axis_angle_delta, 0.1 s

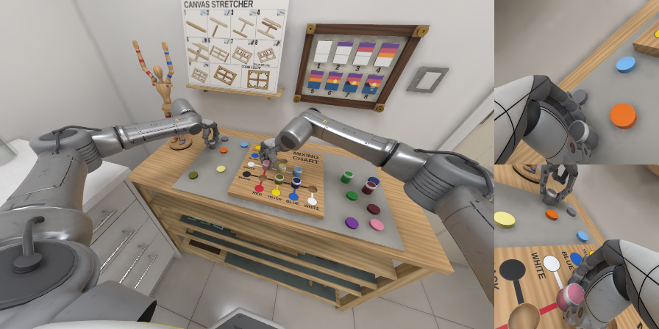R 668 106 58, 2 2 -100, 77 64 2, 28, tips 15 27 134, 26 71 136, 7 70 135, -11 46 61. L 755 405 49, 2 0 -100, -98 18 -2, 30, tips 14 -25 134, 26 -71 136, 7 -71 136, -11 -44 71. Base. Camera 136 27 530, 71 22 -67, 30 -95 0

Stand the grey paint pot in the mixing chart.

right position: 0.0 0.0 0.0; gripper: 1.3; thumb: 0.1 0.9 -0.2; index: -0.1 -0.5 -0.1; middle: 0.0 -0.3 -0.1; ring: 0.0 0.0 0.0
left position: 0.0 0.0 0.0; gripper: 1.3; thumb: 0.1 -1.1 -0.2; index: -0.1 0.4 -0.1; middle: 0.0 0.2 -0.2; ring: 0.0 0.0 -0.2
base: 0.0 0.0 0.0
